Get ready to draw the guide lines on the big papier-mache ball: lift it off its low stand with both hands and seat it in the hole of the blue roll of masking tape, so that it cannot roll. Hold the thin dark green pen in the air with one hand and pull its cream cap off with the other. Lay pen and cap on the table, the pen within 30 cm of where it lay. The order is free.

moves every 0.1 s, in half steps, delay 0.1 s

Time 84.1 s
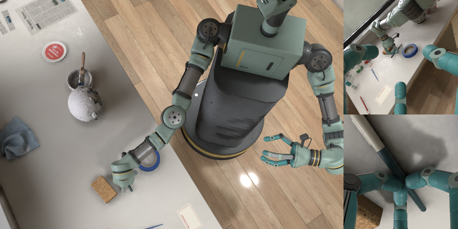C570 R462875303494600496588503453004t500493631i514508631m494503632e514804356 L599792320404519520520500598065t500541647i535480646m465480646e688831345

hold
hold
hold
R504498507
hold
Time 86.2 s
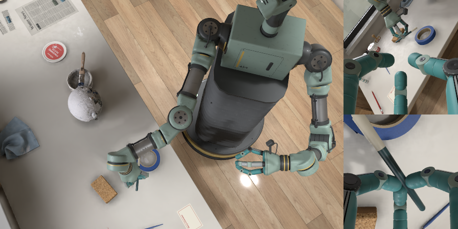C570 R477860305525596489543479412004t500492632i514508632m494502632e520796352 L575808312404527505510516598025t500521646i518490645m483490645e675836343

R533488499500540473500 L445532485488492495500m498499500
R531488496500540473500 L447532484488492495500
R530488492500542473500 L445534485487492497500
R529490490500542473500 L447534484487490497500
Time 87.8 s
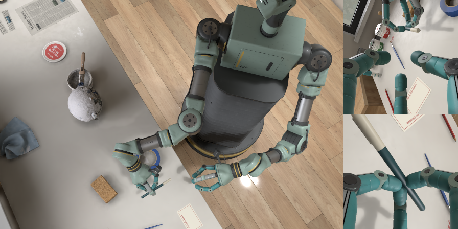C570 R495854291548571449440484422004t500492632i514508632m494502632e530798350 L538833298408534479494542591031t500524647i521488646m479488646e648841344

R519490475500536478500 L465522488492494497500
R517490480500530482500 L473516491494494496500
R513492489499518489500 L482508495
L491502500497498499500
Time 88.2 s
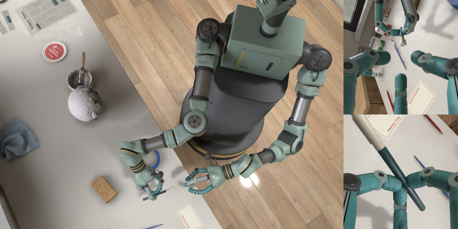C570 R498852286544565438421495439004t500492632i514508632m494502632e535798349 L531837295410534474492546588031t500524647i521488646m479488646e643840344

hold
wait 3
L504496503
R503496501 L505496502
hold
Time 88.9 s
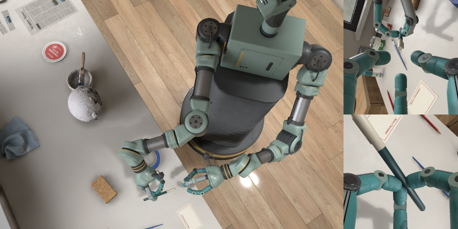C570 R499852285544564437420495440004t500492632i514508632m494502632e537798348 L530838295410534473491547588031t500524647i521488646m479488646e641840344

hold
hold
L477506494500502500500
L453514486500504500500e461470484
L435520481e443462484
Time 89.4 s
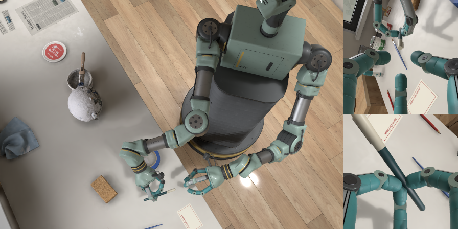C570 R499852285544564437420495440004t500492632i514508632m494502632e537798348 L530838294410534473492547588031t500524647i521488646m479488646e641840344

L437522480502502499500
L445518485
L459512489
L478506495
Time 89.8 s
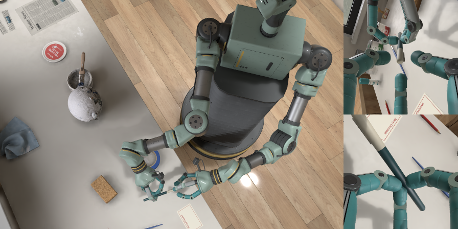C570 R498852285544564437420495440004t500492632i514508632m494502632e537797349 L519842291410535475494546588031t500524647i521488646m479488646e632834342

hold
hold
hold
Lt500495500i497502500m503502500
Li496502500m504502500
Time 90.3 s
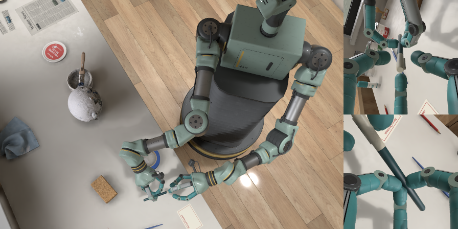C570 R499852285544564437420495440004t500492632i514508632m494502632e537797349 L516844290410535475493546588031t500524647i521488646m479488646e628833342

L502496504t500494500i496502500
Lt500494500i496503500m504502500
Lt500495500i496503500m504502500
Lt500494500i496503500m504502500
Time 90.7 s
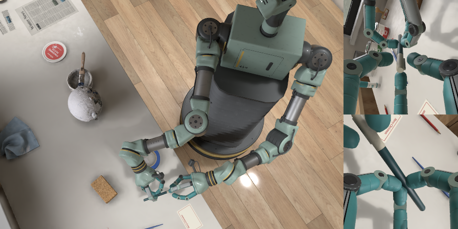C570 R499852285544564437420495440004t500492632i514508632m494502632e537797349 L516844290410535475493546588021t500517647i517490647m483490646e628833342

Lt500494500i496502500m504502500
Lt500494500i496502500m504502500
Li495502500m504502500
Lt500500499i500501500m504502500
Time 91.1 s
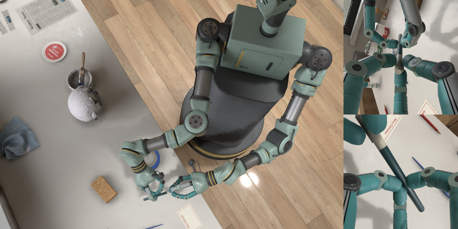C570 R499852285544564437420495440004t500492632i514508632m494502632e537797349 L516844290410535475493546588011t500511647i513493647m487492646e628833342

Lm504503500
Lt500495498i496503497m503502498
Lt500491497i490505495m505503496
Lt500491497i489505495m506503496
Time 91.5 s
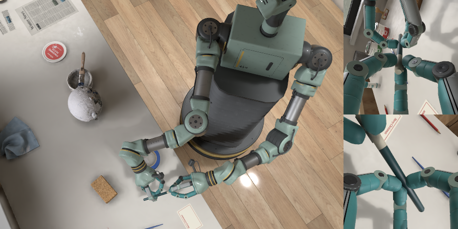C570 R499852285544564437420495440004t500492632i514508632m494502632e537797349 L516844290410535475493546588008t500511647i513494647m490495647e628833342

Li491505496m507504496
hold
Lm508504495
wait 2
L506494504
L511492504
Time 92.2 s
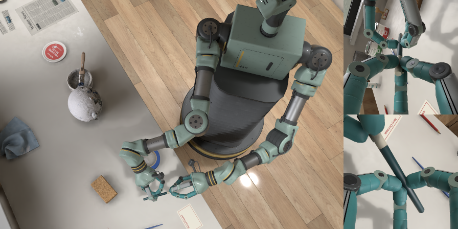C570 R499852285544564437420495440004t500492632i514508632m494502632e537797349 L516844290410535475493546588005t500508647i510494646m489494646e628833342

L516492505
Ri490495494m510495492 L521490507
Rt500508495i488495493m511495491 L527488509t500493496i490504495m510505495
Rt500506496i490495494m510496492 L531486509t500494497i491503496m509504496
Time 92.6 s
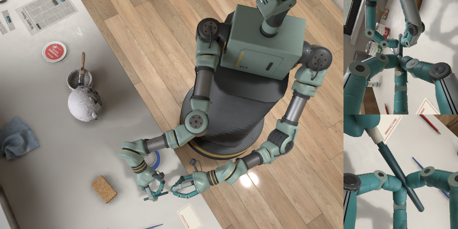C570 R499852285544564437420495440004t500492632i514507632m494502632e537797348 L518843290410535475493546588005t500508647i510495647m490494646e630833342

Rm509496493 L535484512m508504496
L539482512t500495498
L546482515
R501498502501500502500 L544488516
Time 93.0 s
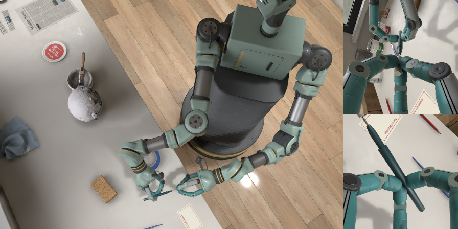C570 R499852285544564437420495440004t500493632i514507632m494502632e537797349 L523841292410535475493546588005t500507646i510494647m489494646e636835341

R493502504506500508500 L523512520501500493500
R483508506512498516500 L495544522504500485500e487508509
R471516510521496523500 L470574524505498479500
R462520510526494530500 L456590524506498477500
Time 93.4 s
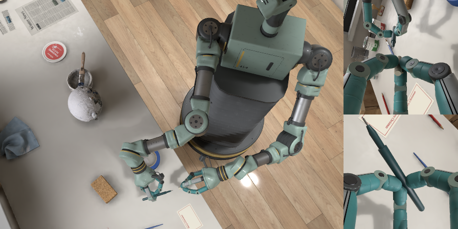C570 R497853285541567439420494440004t500493632i514507632m494502632e536797349 L527842294411538475495546589005t500507647i510494647m489494646e640836342

R456524511528494533500 L457594521505498478500
R456524511529494535500 L466592517504498480500
R459526512529494535500 L481580512503498487500
R461526511529494535500 L492564506e481502507
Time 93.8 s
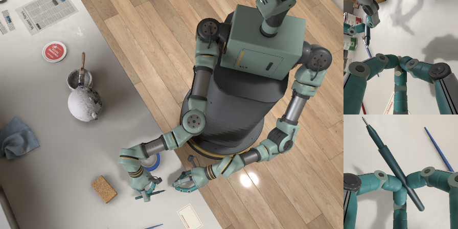C570 R489859287528584454425489435004t500493632i514507632m494502632e534798349 L520861298418551475500543590005t500507647i510494647m489494646e632837345

R461532511529494535500 L500544504i491503495e492500502
R463542512525494532500 L503528501e496498500
R476552510518496522500
R487556506509498513500 L502504504
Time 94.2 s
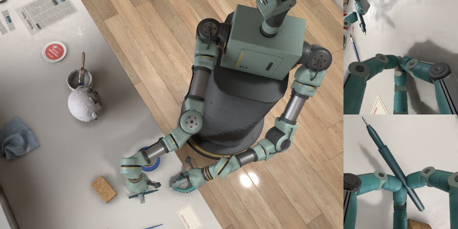C570 R481866289512594469430486430004t500493632i514507632m494502632e531801350 L519869298419553475500543590005t500507647i510494646m489494646e630838346

R498548505 L502498504
R504532503501500502500
R504516503
hold
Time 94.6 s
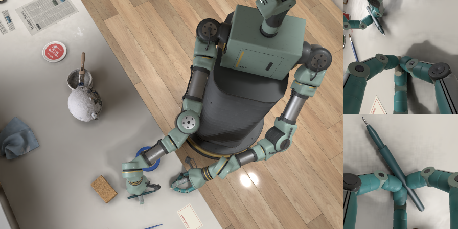C570 R480874289508596472431486429004t500493632i514507632m494502632e528805352 L519870298419553475500543590005t500507647i510494646m489494646e629838346

Rt500506496m510495492
Rt500507495i489494493m511495491 Li491502496m510505495
Rt500508494i487493492m512494490
R502496504i487493491m513494489
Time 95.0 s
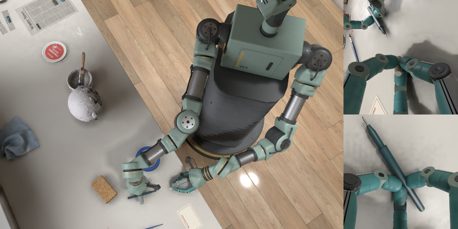C570 R480875289508596472431485429004t500493632i514507632m494502632e527806352 L519870298419553475500543590005t500507647i510494646m489494646e629838346

hold
hold
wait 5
Rm512495489 Lt500496498i492503496m510504495
Rt500504495i489494493m509497491 Lt500498499i496501498m505502498
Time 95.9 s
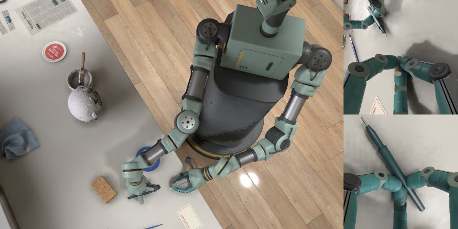C570 R480875289508596472431486429003t500493631i514507631m494502632e527806352 L519870298419553475500543590005t500507647i510493646m489494646e629838346

Rt500495499i496498497m499503497 Lt500501500i500499500m499500500
Rt500485501i504503500m488509500 Lt500502500i501499500m498499500
Rt500483502i506504501m485512501 Lt500503500i502499500m497499500
Rt500485502i507505501m485511502 Lt500504500i503498500m497498500
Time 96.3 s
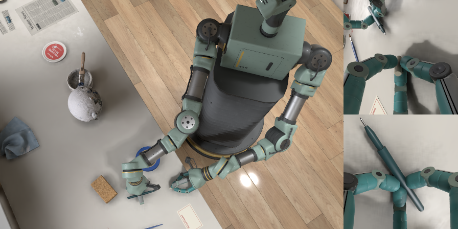C570 R480875289508596472431486429006t500490630i514507631m493502631e527806352 L519870298419553476500543590007t500508647i511493647m488493647e629838346

Rt500490503i504503502m492505502 Lt500509500i506497500m494497500
Ri502501501m498501501 Li504498500m496498500
Rm500499501 Li502500500m499499500
Rt500499500i495497498m505496498
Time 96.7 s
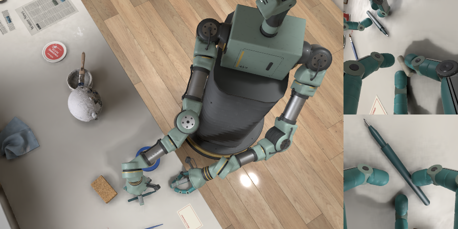C570 R480874289508596472431486429033t500475632i520512633m479513632e527805352 L519870298419553475500543590020t500516647i515490647m483490647e629838346

Rt500503498i491495495m509494495 Li500501500
Rt500505498i491495495m510494495
Rt500502502i503502502m497501502
Ri508504504
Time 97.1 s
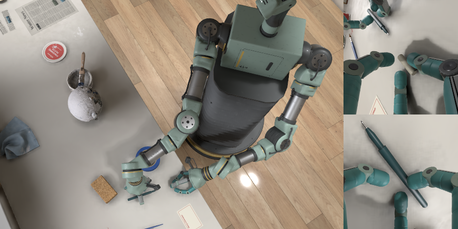C570 R480874289508596472431486429021t500477630i513508629m486508629e527806352 L519870298419553475500543590021t500518647i516491647m484490647e629838346

Ri510505506
hold
Rt500498502i501501500
Ri499500499m498502501
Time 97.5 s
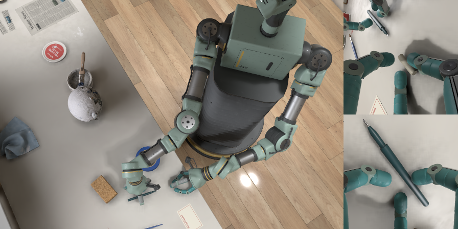C570 R480874289508596472431486429029t500478632i521512634m482510632e527805352 L519870298419553475500543590021t500518647i516491647m484490647e629838346

Rt500497502i498499499m497502501
R504488503t500490503i504502499m492505501 L504492503t500507500i506497500m495497500
R504462503t500482506i512507506m482510507 L509476504t500515500i513493500m487493500
R498430510t500472513i518511514m476513515 L519456506t500522500i520489500m481489500
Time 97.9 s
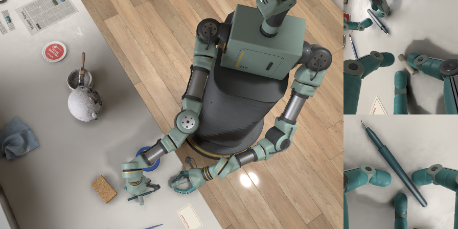C570 R480874289508596472431486429032t500477633i521512633m479512632e527805352 L519870298419553476500543590022t500520647i517490647m483490647e629838346

R489400528496500502500t500471511i519511511m481511511 L527436509498500501500t500525500i523487500m477487500
R478390551494502501500t500479507i520512507m482510506 L530424516501500502500t500526500i524486500m476486500
R466398575490502503500t500481502i524514502m480512502 L526422530510498502500t500527500i525485500m475486500
R454412592487500502500t500477501i524514502m480511502 L516430541518496505500t500524500i525485500m475486500
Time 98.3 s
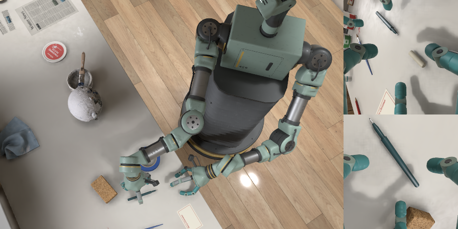C570 R478861293508595471431484430089t500444646i542525645m455526646e532799349 L522861299418552475500543590078t500548647i540477647m460477647e635837343

R448422602487500502500i518510501m483510501 L505446551525496505500t500523500i523486499m477487499
R445426605487500502500t500488500i513507499m488507499 L498460555530496505500t500514500e496504504
R447424605488502504500t500494499m493504499 L494468556531496505500t500508500e488508508
R445426605487502504500t500496499 L493470557531496505500t500506499i502499500
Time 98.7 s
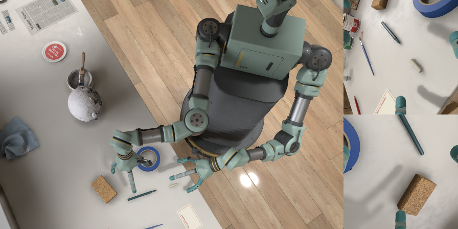C570 R469846309506593463430478432141t500421647i568539647m432539647e534791348 L524851307418553480497531595142t500578647i569460647m431460647e637836342

R446428607487500504500 L492470560531494505500t500504499
R445432610486500503500t500500499e441426511 L492470560531494505500t500501499e490504507
R443438611486500503500t500501500e433424518 L491470558532494506500e486508512
R442446613486502503500e424426527 L493470557532496506500e485510514
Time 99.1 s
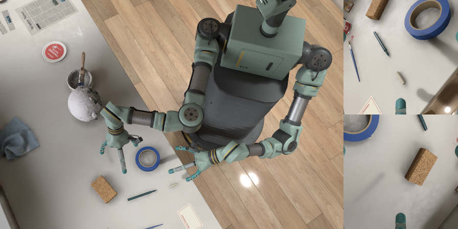C570 R459834326504589455431470434142t500417646i571541646m429541646e527780348 L522847317417554487493512599142t500583647i571459647m429459646e635837343

R442454616487502504500 L493470557532496506500
R441464619486502503500 L493470557531496505500
R439474620486500503500 L493470557531494505500
R438484622486500503500 L493470557531494505500
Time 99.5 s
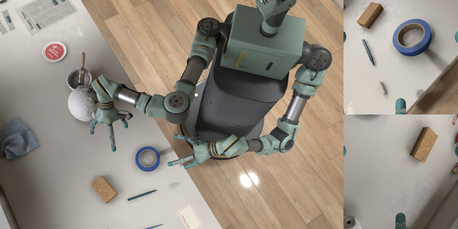C570 R449826345502585447431463438142t500418646i571541646m429541646e514767354 L520842327415552495490493599142t500582646i571459647m429459646e633839346

R438494622485500505500 L494470559532494506500
R438504622485502505500 L494470559530496507500
R439516620484502504500 L493470557530496507500e478518527
R441524619484502504500 L493470557531496505500e474518529
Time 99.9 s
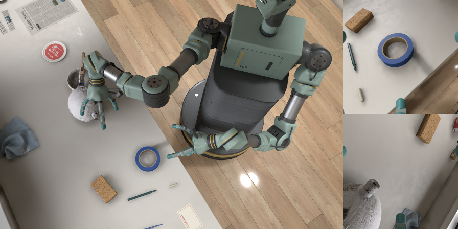C570 R437825366500580440431456442142t500418646i571541646m429541646e495760366 L519837337413550502487474596142t500582646i571459647m429459646e630841349

R440528617484502504500 L491470558531494505500e472516529
R441532619485502505500 L494472556531494505500e478514524
R440530617485502505500 L494472555530496505500e485508514
R444530613487502504500 L495476549527496505500e491504509
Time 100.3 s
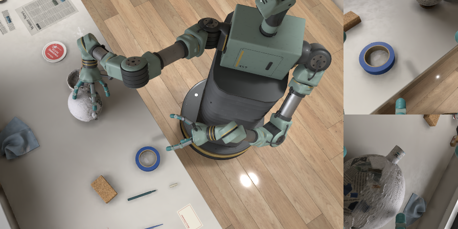C570 R426830386498573432432449447142t500418646i571541646m429541646e477759384 L517832347412546508485456589142t500582646i571459647m429459646e626844353

R452526597488502504500 L495478543522496505500e488502508
R463518574490500503500 L498482532518498505500
R481510543 L501488520
hold
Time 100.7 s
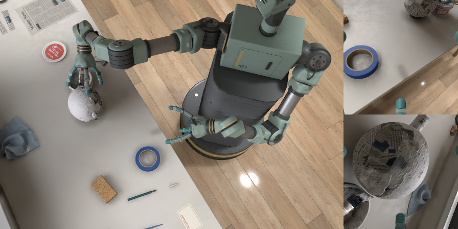C570 R417835403496568427433444452142t500418646i571541646m429541646e465764403 L516829355410543512484444581142t500582646i571459647m429459646e625845355

hold
hold
hold
R502496504
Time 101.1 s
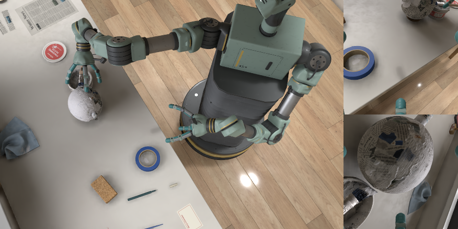C570 R416836405496567426433443452142t500418646i571541646m429541646e464764406 L516828355410542513485442580142t500582646i571459647m429459646e625846356

Rt500497499i503502499m497502499
Rt500488494i511506494m490506494
Rt500479487i518511488m482511488
Rt500476483i520512484m480512484
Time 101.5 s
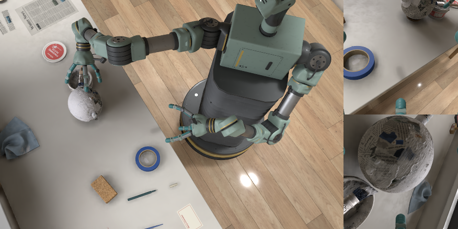C570 R416836405496567426433443452142t500414645i574543645m426543645e464764406 L516829355410542514485442580142t500582646i571459647m429459646e625846356

Rt500483486i516509487m484509487
Ri509505492
Rt500498497
hold
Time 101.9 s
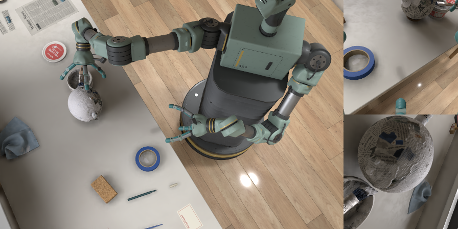C570 R416836405496567426433443452142t500391628i595555630m406555630e464764406 L516829355410542514485442580142t500582646i571459647m429459646e625846356

R503498501t500503502i498499501m502499501
R501510488t500511509i490494507m510494507
R500528473t500502501i498499502m502499502
R499548453t500500499i499500500m501500500
R499562445t500505504i497498502m503498502
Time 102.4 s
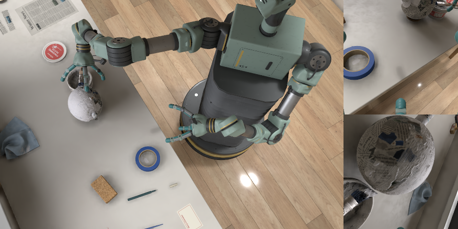C570 R416838403496567426433443452142t500397633i589552633m410552633e464766404 L516828355410542513485442580142t500582646i571459647m429459646e625846356

R499562445t500505504i497498501m503498501
R499552453i496498502m504498502
R501538466499502503500t500504503i496498503m504498503
R501526475t500503502i495497503m505497503
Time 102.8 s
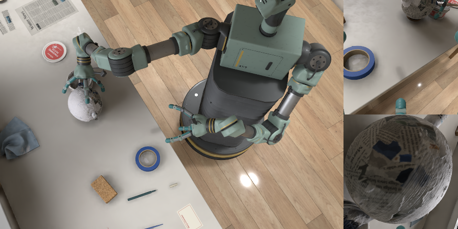C570 R415849394496567426433443452142t500400634i587550634m412551634e465775399 L516829355410542513485442580142t500582646i571459647m429459646e625846356

R501516484t500500501i499499501m501499501
R501506493500500500500t500502501i496497503m504497503
R502500499t500507504i489494507m511493507
Rt500502501i499500501m501500501
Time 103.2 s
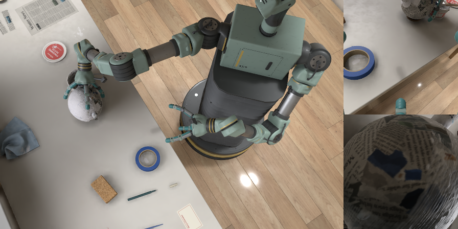C570 R415853390495567426433443453142t500402636i584548637m416548637e466778397 L516828355410542513485442580142t500582646i571459647m429459646e625846356

Rt500499500i503502499m497502499
Ri506503496m494504496
hold
hold
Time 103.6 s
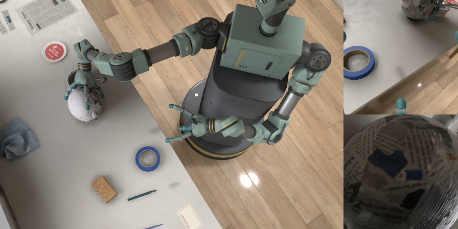C570 R415853390495567426433443453142t500404637i583548638m417548638e466779397 L516829355410542513485442580142t500582646i571459647m429459646e625846356

R503494501
hold
hold
hold
R503496501t500503502i499500501m502499501
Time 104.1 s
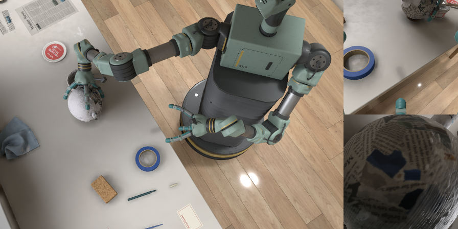C570 R415853390495567426433443453142t500403637i584548637m416549637e466778397 L516829355410542513485442580142t500582646i571459647m429459646e625846356

Rt500512508i492495507m509495507
Rt500513508i490495508m510494508
Rt500511507i490494508m509495507
Rt500509503i489494505m510494505
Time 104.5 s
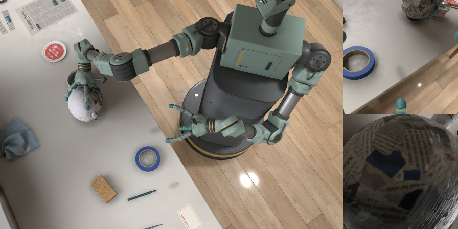C570 R415853390495567426433443453142t500414644i577545643m423544643e466778397 L516829355410542513485442580142t500582646i571459647m429459646e625846356

Rt500494497i491495503m499500500
Rt500499499i491495504m507495504
Rt500507502i485491506m516491506
Rt500516505i475486508m526486508
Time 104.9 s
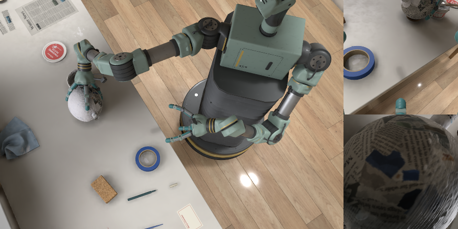C570 R415852390495567426433443453142t500414644i573542645m425543644e466778397 L516828355410542513485442580142t500582646i571459647m429459646e625846356

Rt500514504
Ri474487507
hold
Ri476487506
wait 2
R517498494500498500500
R535498485500494500500
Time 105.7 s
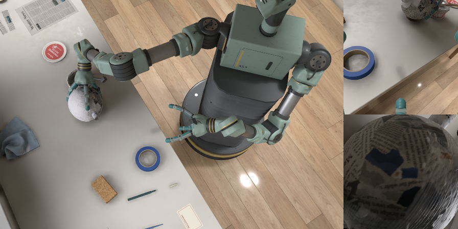C570 R415852390495566425433443453142t500417645i571540646m428541645e466778397 L516828355410542513485442580142t500582646i571459647m429459646e624846356

R562498472500488500500
R580498463501484502500e524470459
R595498457501480502500
R602500454500478500500
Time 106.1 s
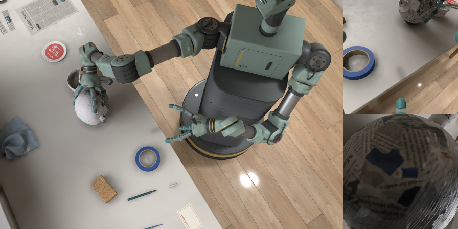C570 R424852385499566425436442449142t500417645i571541646m428541645e469775393 L516829355410542513485442580142t500582646i571459647m429459646e625846356

R607500454502476499500
R607500454502476499500
R607500454502476499500
R606500452499478498500
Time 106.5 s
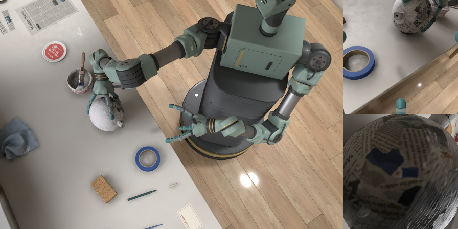C570 R440852379507566426443442442142t500417645i571541646m428541645e474768385 L516828355410542513485442580142t500582646i571459647m429459646e624846356

R606500452499478498500
R607500451502476499500 L501498502
R605500455502476499500 L487510504500498500500
R602500454502478499500e550484453 L468528507e485496505
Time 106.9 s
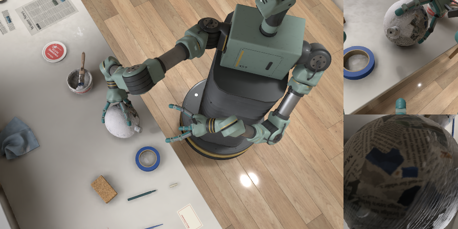C570 R460852370518566427451442435142t500417645i572541646m428541645e482764377 L515829355410542513485442580142t500582646i571459647m429459646e624846356

R588500461500482500500 L443550511e476494505
R570500470500484500500 L426566512499500498500e467488505
R545500482 L414572516e456482506
L410568516e449472501
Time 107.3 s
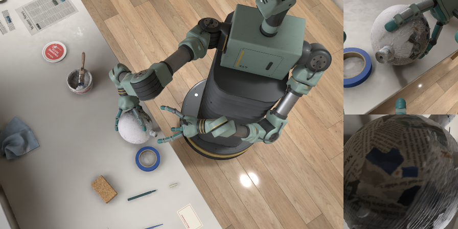C570 R473852364525566429457442431142t500417645i572541646m428541645e489761370 L507836357410542513484442580142t500582646i571459647m429459646e621845357

L414556516500498500500e445468503
L424542513e446466500
R504500500i477486507 L440528510e453470503
L457518508
